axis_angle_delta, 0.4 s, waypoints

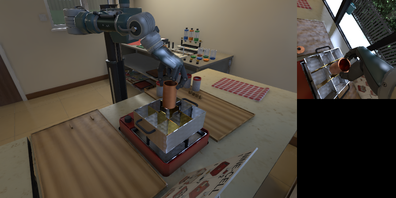R 613 -443 1034, -1 0 -100, 97 25 -1, 46, tips 15 14 125, 24 76 125, 6 74 125, -10 43 56, -22 42 51. Base. Camera 831 -929 1277, -47 72 -50, 84 54 -2

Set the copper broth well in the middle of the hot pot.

position: 0.5 -0.1 -2.5; rotation: 0.69 0.72 -0.01 1.5; gripper: 3.2; thumb: 0.4 2.6 -0.5; index: -0.2 -1.4 -0.2; middle: 0.0 -1.2 -0.3; ring: 0.0 0.1 0.0; little: 0.0 0.0 0.0
